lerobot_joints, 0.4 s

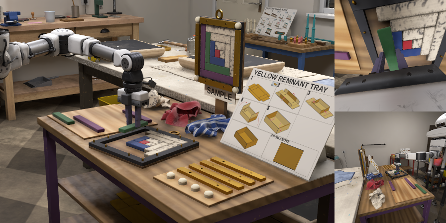R joints -31 94 95 110 88 84 85, 675 -186 80, 0 0 -100, 29 -96 0, 31. Torso joints 636. Base. Camera -234 -1726 642, 54 79 -28, 83 -57 0
{"j1.pos": -31.4, "j2.pos": 94.3, "j3.pos": 95.0, "j4.pos": 109.6, "j5.pos": 87.7, "j6.pos": 83.7, "j7.pos": 85.4, "grip.pos": 28, "t1.pos": 635.8, "forward.pos": 0.0, "left.pos": 0.0, "turn_left.pos": 0.0}

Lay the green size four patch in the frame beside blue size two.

{"j1.pos": -27.8, "j2.pos": 93.2, "j3.pos": 96.2, "j4.pos": 108.6, "j5.pos": 89.1, "j6.pos": 82.5, "j7.pos": 87.9, "grip.pos": 0, "t1.pos": 635.8, "forward.pos": 0.0, "left.pos": 0.0, "turn_left.pos": 0.0}
